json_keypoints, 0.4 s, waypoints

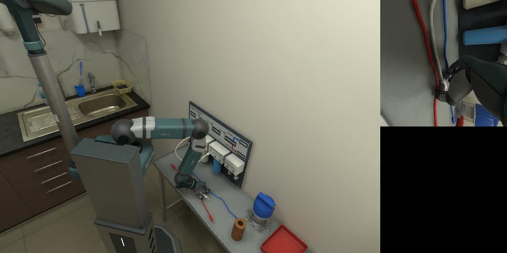R 195 -386 801, -32 -53 -79, 89 -46 -5, 5, tips 17 31 106, 18 58 107, 7 43 74. Base. Camera -619 -429 1933, 79 15 -59, 21 -98 3
{"arm": {"points": [232.8, -322.9, 895.3, 183.7, -380.4, 801.3, 205.7, -391.8, 800.1], "thumb": [16.8, 30.8, 106.3], "index": [18.5, 58.0, 107.0], "middle": [6.5, 43.0, 74.4]}, "base": [0.0, 0.0, 0.000]}

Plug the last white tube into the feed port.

{"arm": {"points": [232.1, -322.9, 893.1, 185.0, -381.2, 798.9, 202.7, -390.4, 797.9], "thumb": [18.8, 42.9, 101.2], "index": [20.5, 48.0, 101.8], "middle": [6.6, 43.1, 69.7]}}
